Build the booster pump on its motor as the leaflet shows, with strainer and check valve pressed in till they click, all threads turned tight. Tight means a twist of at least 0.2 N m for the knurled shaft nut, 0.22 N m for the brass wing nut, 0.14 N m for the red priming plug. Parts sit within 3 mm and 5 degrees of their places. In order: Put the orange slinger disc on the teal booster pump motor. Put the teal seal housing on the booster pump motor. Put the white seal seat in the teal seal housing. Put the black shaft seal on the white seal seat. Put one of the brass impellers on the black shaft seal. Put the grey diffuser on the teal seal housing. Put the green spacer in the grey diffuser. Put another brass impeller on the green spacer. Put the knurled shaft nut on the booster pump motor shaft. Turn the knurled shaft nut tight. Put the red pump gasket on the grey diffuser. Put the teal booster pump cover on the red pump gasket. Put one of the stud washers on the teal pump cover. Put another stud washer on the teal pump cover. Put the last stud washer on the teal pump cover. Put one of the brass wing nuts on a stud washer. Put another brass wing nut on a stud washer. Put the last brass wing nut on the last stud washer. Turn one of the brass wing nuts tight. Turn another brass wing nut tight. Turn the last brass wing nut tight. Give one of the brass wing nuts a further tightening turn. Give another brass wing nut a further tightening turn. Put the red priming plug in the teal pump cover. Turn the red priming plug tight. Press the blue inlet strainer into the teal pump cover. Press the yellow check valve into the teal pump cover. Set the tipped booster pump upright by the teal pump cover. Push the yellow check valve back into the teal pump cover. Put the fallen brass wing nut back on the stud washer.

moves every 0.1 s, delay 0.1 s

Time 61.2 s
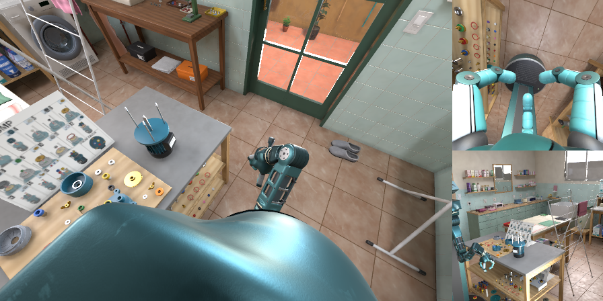C557 R534665323500600500567500426043t500470637i526515637m474515636e520645266 E534557

B450500496
B455500497
B460500497
B466500498
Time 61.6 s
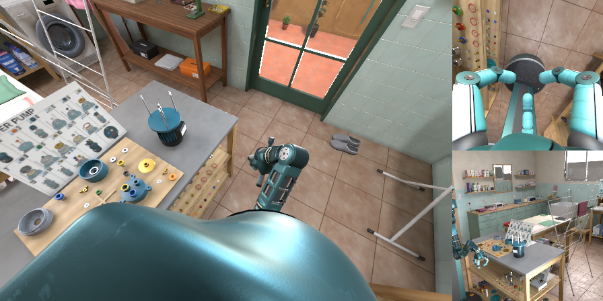C557 R534665324500600500567500426043t500470637i526515637m474515636e520645265 E534557

B471500498
B477500498
B483500499
B489500500
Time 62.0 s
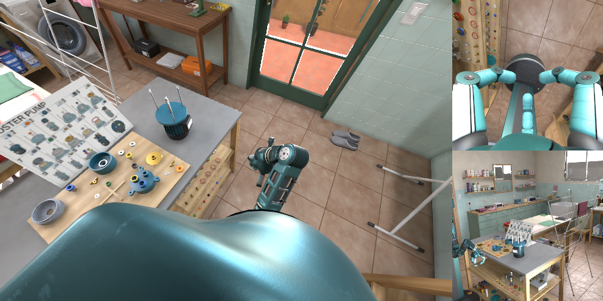C557 R534665324500600500567500426043t500470637i526515637m474515636e519645264 E534557

hold
B499500505
B500500514
B500500526
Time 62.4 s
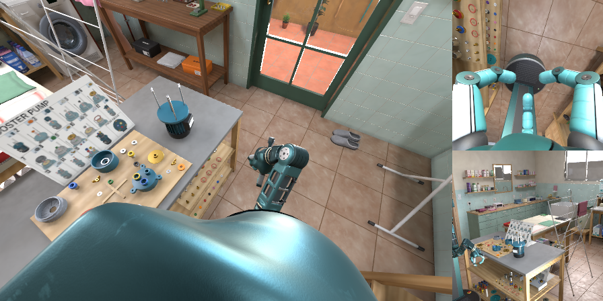C557 R534665323500600500567500426043t500470637i526515637m474515636e518645263 E534557

B500500538
R498500500 B500500548
B500500556
B500500563
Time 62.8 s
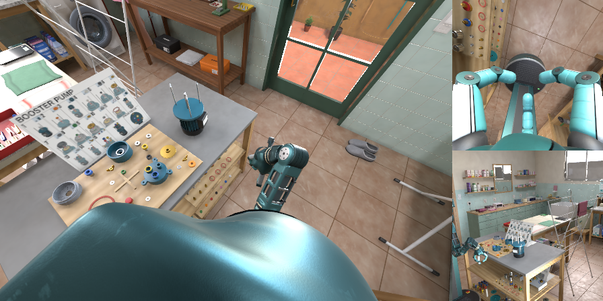C557 R533665324500600500567500426043t500470637i526515637m474515636e519645263 E534557

B500500570
B500500575
R499499500 B500500579
B500500580
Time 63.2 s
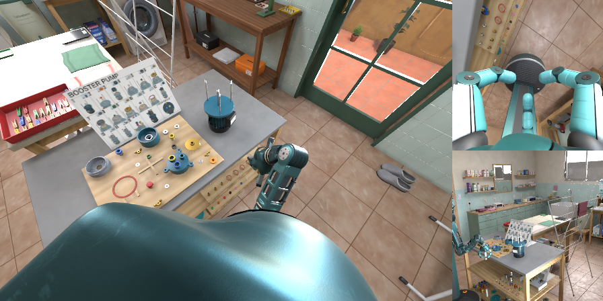C557 R533665323500600500567500426043t500470637i526515637m474515636e519645262 E534557

B500500581
B500500580
B500500577
B500500572
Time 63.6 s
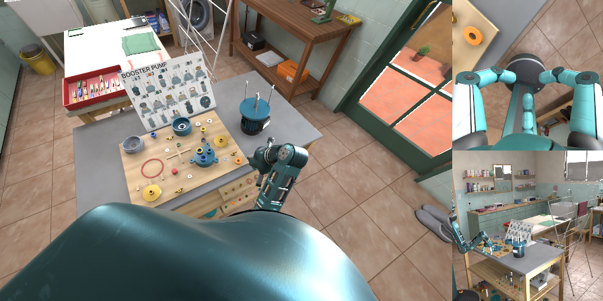C557 R533665323500600500567500426043t500470637i526515637m474515636e519645262 E534557

B500500565
B500500558
B500500549
R501500500 B500500539
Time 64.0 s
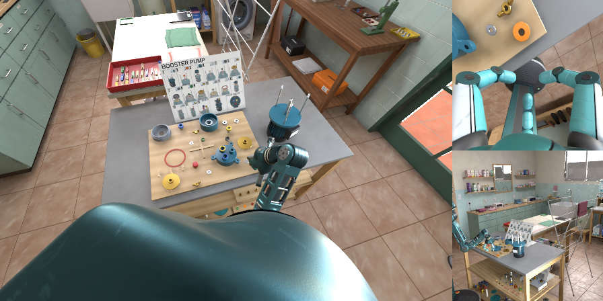C557 R533665323500600500567500426043t500470637i526515637m474515636e519645263 E534557

B500500529
R501500499 B500500518
hold
R501500499
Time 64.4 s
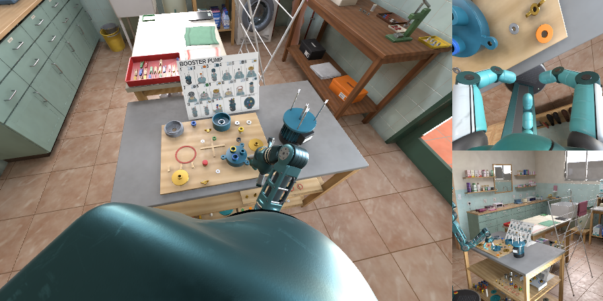C557 R533665323500600500567500426043t500470637i526515637m474515636e518645263 E534557

R501500500
hold
hold
hold
B505500500
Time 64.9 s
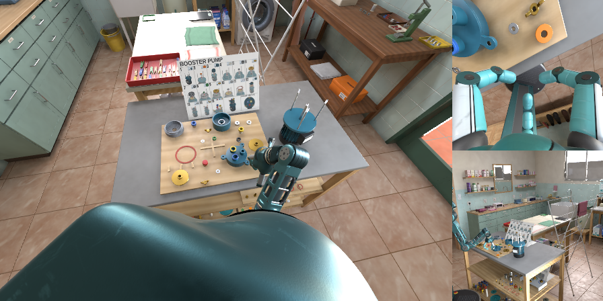C557 R534665323500600500567500426043t500470637i526515637m474515636e518645263 E534557

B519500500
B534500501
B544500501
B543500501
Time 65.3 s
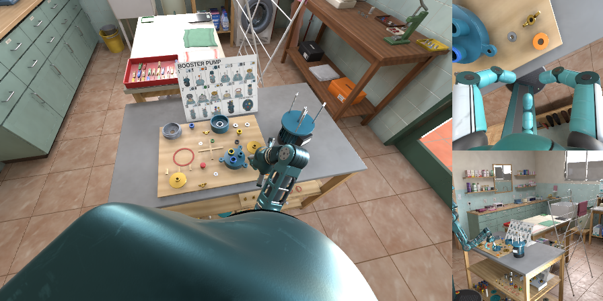C557 R534664324501600501567500425043t500470637i526515637m474515636e520645265 E534557

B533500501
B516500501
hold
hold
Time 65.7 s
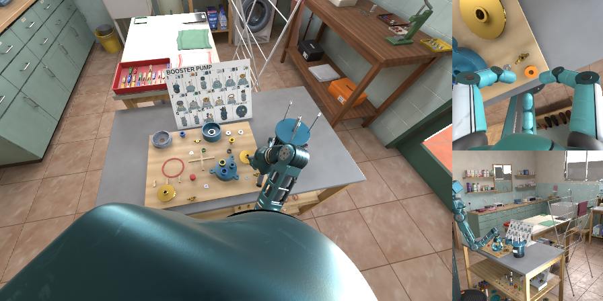C557 R533665322500600499567500426043t500470637i526515637m474515636e517644261 E534557

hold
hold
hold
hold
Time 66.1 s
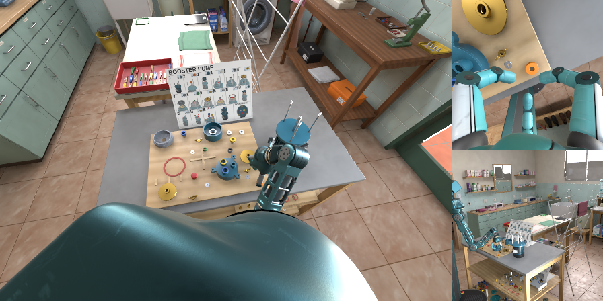C557 R534665323500600500567500426043t500470637i526515637m474515636e518645263 E534557

hold
R501510496500498500500
R504522494500495500500
R505525493500494500500
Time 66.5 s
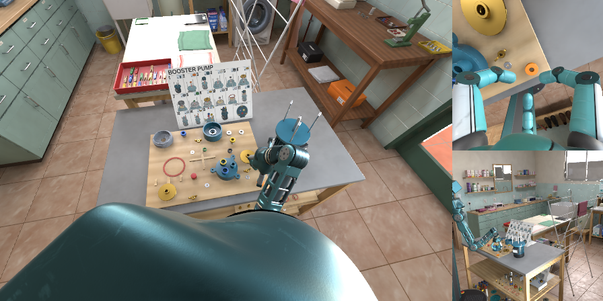C557 R534666323500600500567500426043t500470637i526515637m474515636e518645263 E534557

R503521493500495500500
R502513495500497500500
R500505498
hold
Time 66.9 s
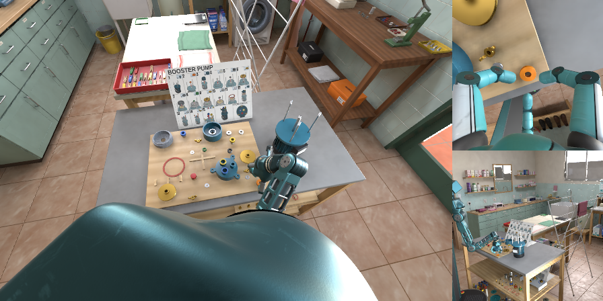C557 R535675320500600500572500431043t500470637i526515637m474515636e516646258 E534557

hold
R501510501
R501519501
R500520500
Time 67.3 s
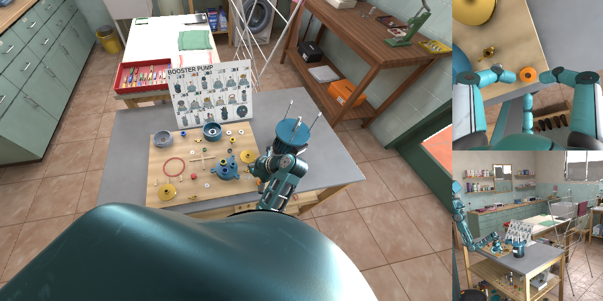C557 R535677320500600500573500431043t500470637i526515637m474515636e516646258 E534557

R500515500
R500509500
hold
Rt500498501m501500500
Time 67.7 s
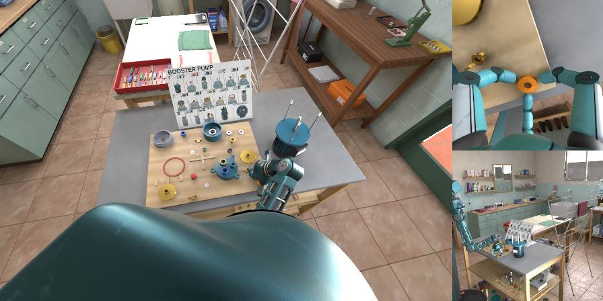C557 R535683321500600500573500431043t500470637i526515636m474515636e515647256 E534557

Rt500501499i496498498m504498498
Rt500503499i493496497m507496497
Rt500505498i491495497m508495497
Ri494497498
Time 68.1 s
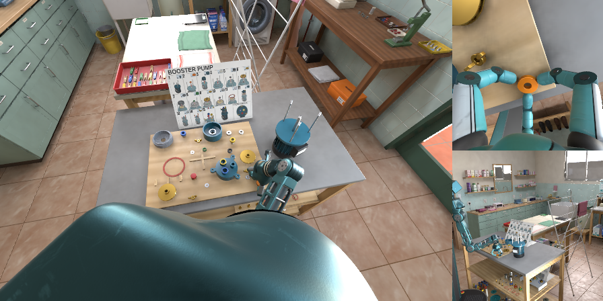C557 R535683321500600500573500431038t500471636i523513635m477513635e515647256 E534557

Rt500503499
Rt500502500i499499500m502499500
hold
Ri498499500
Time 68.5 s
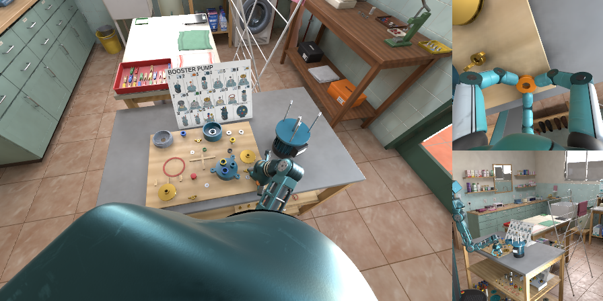C557 R535684320500600500573500431030t500474635i519511634m481511634e515647256 E534557

Rt500503500i497498500m503498500
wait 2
Ri497498499
R500500500
R500494500
R500486501
R499475506501502500500
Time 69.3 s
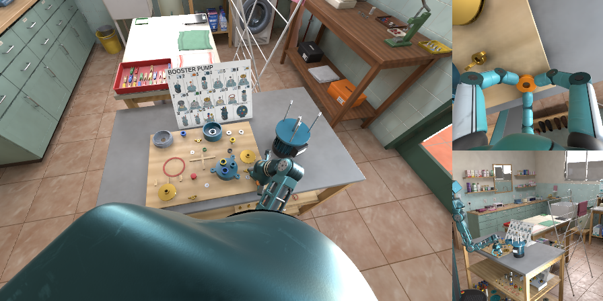C557 R535682320500600500573500431029t500475636i518510635m481511635e515647256 E534557

R498466512500505500500t500501499i498499499m502499499
R498459520500508500500
R497455526500511500500
R497454531500513500500
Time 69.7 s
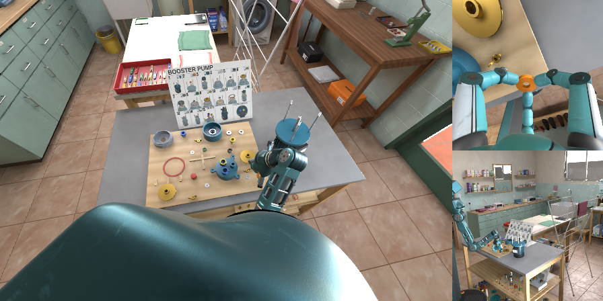C557 R535669325500600500568500427029t500474636i518510635m481511636e518645263 E534557

R497454533500514500500
R498455534500515500500
R499456534500515500500
R500457535500515500500
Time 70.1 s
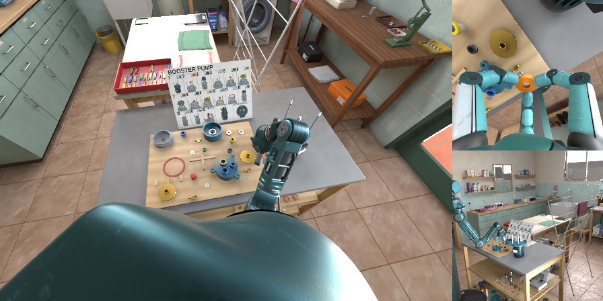C557 R534649339500600500551500414029t500474636i518510635m481511636e523637280 E534557

R502457535500515500500
R505456533500515500500
R510456531501515500500
R520458525501513500500
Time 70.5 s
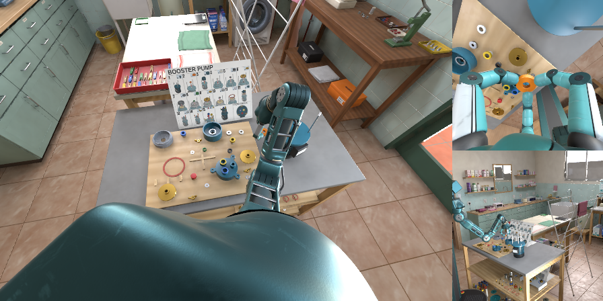C557 R535631354500600499531499405029t500474636i518510635m481511636e526624297 E534557

R531462519501512500500
R543474511500509499500
R551486507500507499500
R553497509501508500500t500501500m503499498
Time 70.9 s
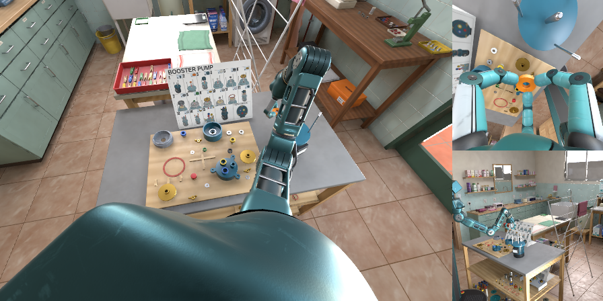C557 R547616362500600499514499401029t500474636i518510635m481511636e533609307 E534557

R549503512501510500500
R539506510501509499500i497499499m504499498
R528505506501507499500t500502499i497499498
R514503503i496499498m504498498
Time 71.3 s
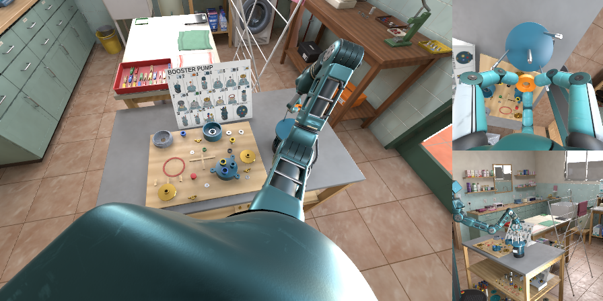C557 R567616367499600500501500400029t500474636i518510635m481511635e543602307 E534557

Ri496499498m504498498
Ri497499498m504498498
R499500500500500499500i497499498m504499498
Ri497499498
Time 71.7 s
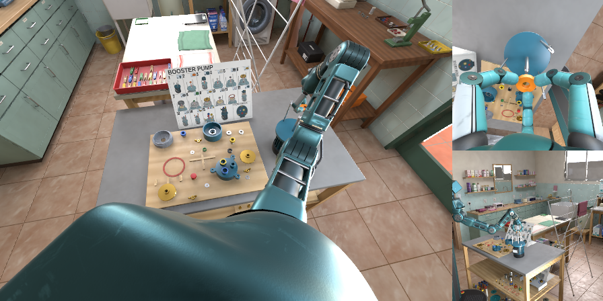C557 R571616367500600500498500400029t500474636i518510635m481511635e544601306 E534557

Ri497499499
R500502500i497499499
R500511499i497499499
R501521499i496499498
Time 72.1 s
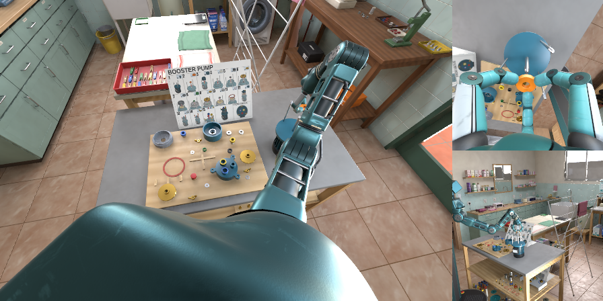C557 R570617367501600500498500400029t500474636i518510635m481511635e544601306 E534557

R501525499i496499498
R500523500i496499498
R500518500i496499498
R500512500i496499498
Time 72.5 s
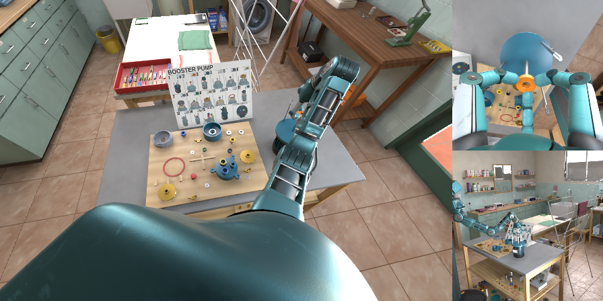C557 R571626367500600500498500400029t500474636i518510635m481511635e543607303 E534557

R500505500i497499498
Ri497499498
Ri497499499
Ri497499499
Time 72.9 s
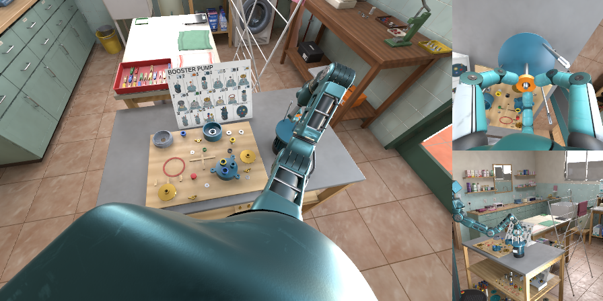C557 R571629367501600500498500400029t500474636i518510635m481511635e542609303 E534557

R500501500i497499499
R500509500i496499498
R500518500i496499498
R500525500i496499498
